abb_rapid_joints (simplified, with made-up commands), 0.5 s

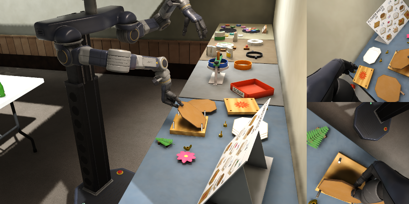R joints 0 91 -109 86 77 -61 -101, 480 85 971, 77 25 -59, -59 -7 -80, 0, tips 14 35 126, 16 54 126, 7 45 64, -10 42 57, -22 41 53. L joints 81 96 -48 102 96 -93 15, 420 341 1266, 0 0 -100, -98 18 0, 96, tips 15 12 123, 21 -106 124, 4 -106 125, -13 -107 122, -28 -104 102. Torso joints 653. Base. Camera 1158 -1104 1658, -52 74 -44, 83 56 -5
T_ROB_R: MoveAbsJ [0.0,91.4,-109.5,86.1,76.7,-61.0,-100.8], v10, fine, tool0;
T_ROB_R: g_MoveTo 0.0;
T_ROB_R: Set_thumb [14.4,35.4,125.8];
T_ROB_R: Set_index [16.2,54.1,126.3];
T_ROB_R: Set_middle [6.5,44.9,64.2];
T_ROB_R: Set_ring [-10.2,42.1,57.3];
T_ROB_R: Set_little [-21.7,41.0,52.5];
T_ROB_L: MoveAbsJ [81.2,95.6,-48.0,102.5,96.2,-93.3,15.1], v10, fine, tool0;
T_ROB_L: g_MoveTo 96.0;
T_ROB_L: Set_thumb [15.1,12.0,123.1];
T_ROB_L: Set_index [21.1,-105.7,124.2];
T_ROB_L: Set_middle [4.0,-106.2,125.3];
T_ROB_L: Set_ring [-12.5,-106.9,121.5];
T_ROB_L: Set_little [-28.1,-104.4,102.2];
Set_torso [653.1];
Set_base [0.0,0.0,0.0];

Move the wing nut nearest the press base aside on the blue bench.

T_ROB_R: MoveAbsJ [0.5,89.7,-110.1,87.0,76.3,-61.1,-100.4], v40, fine, tool0;
T_ROB_R: g_MoveTo 10.2;
T_ROB_R: Set_thumb [15.0,28.6,124.4];
T_ROB_R: Set_index [15.0,65.2,125.0];
T_ROB_R: Set_middle [6.6,43.3,72.5];
T_ROB_R: Set_ring [-10.1,41.1,62.5];
T_ROB_R: Set_little [-21.0,38.4,57.3];
